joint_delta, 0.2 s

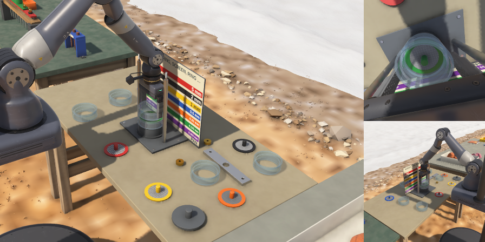R joints 0 59 80 0 40 -1, 556 3 114, 1 0 -100, -1 100 0, 104. Torso joints 580. Base. Camera -227 -1226 975, 51 67 -53, 81 -58 5

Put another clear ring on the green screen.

R500511498500490500488
